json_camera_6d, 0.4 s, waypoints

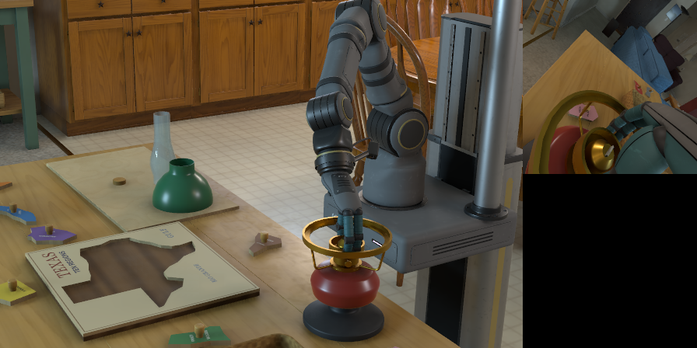R 139 112 1383, -1 94 35, 15 35 -92, 51, tips 11 6 105, 18 70 105, 3 69 105. Base. Camera 720, 1 -94 -34
{"arm": {"position": [0.139, 0.112, 1.383], "rotation": [0.988, -0.042, 0.146, 0.151, 0.352, -0.924], "gripper": 0.051, "thumb": [0.011, 0.006, 0.105], "index": [0.018, 0.070, 0.105], "middle": [0.003, 0.069, 0.105]}, "base": [0.000, 0.000, 0.000]}

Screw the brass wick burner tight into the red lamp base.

{"arm": {"position": [0.140, 0.112, 1.383], "rotation": [0.809, 0.205, -0.550, -0.587, 0.277, -0.760], "gripper": 0.036, "thumb": [0.014, 0.026, 0.103], "index": [0.017, 0.056, 0.103], "middle": [0.004, 0.063, 0.104]}, "base": [0.000, 0.000, 0.000]}
